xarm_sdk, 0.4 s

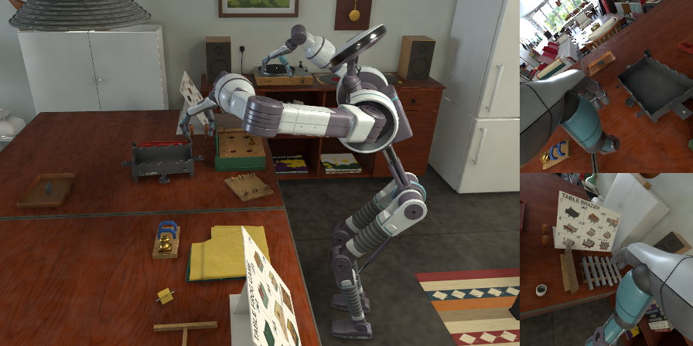R 528 -597 411, 0 1 -100, 91 -40 0, 119, tips 22 -30 142, 30 146 143, 6 147 144. L 762 135 336, 3 -1 -100, -97 -26 -3, 71, tips 21 -12 153, 33 -104 155, 9 -104 155. Base. Camera 220 1829 1069, 14 -87 -47, -99 -17 1
right.set_servo_cartesian([528.1, -597.5, 410.6, -179.8, -0.4, 66.2])
right.set_gripper_position(850)
right.move_thumb(21.7, -29.7, 141.8)
right.move_index(30.3, 146.0, 143.0)
right.move_middle(5.9, 146.5, 144.1)
left.set_servo_cartesian([762.4, 134.8, 335.6, -178.3, -0.9, -75.0])
left.set_gripper_position(508)
left.move_thumb(21.0, -12.2, 153.5)
left.move_index(33.5, -103.6, 154.9)
left.move_middle(8.9, -103.8, 154.6)
base.move(0.0, 0.0, 0.0)

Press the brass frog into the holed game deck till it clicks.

right.set_servo_cartesian([528.2, -597.6, 411.0, -179.7, -0.2, 66.2])
right.move_thumb(21.7, -29.7, 141.9)
right.move_index(30.2, 146.3, 142.6)
right.move_middle(5.9, 147.1, 144.1)
left.set_servo_cartesian([761.6, 259.9, 332.5, -178.9, -0.6, -75.0])
left.set_gripper_position(510)
left.move_thumb(21.1, -11.9, 153.4)
left.move_index(33.4, -103.8, 154.9)
left.move_middle(8.8, -104.0, 154.6)
base.move(0.0, 0.1, 0.0)
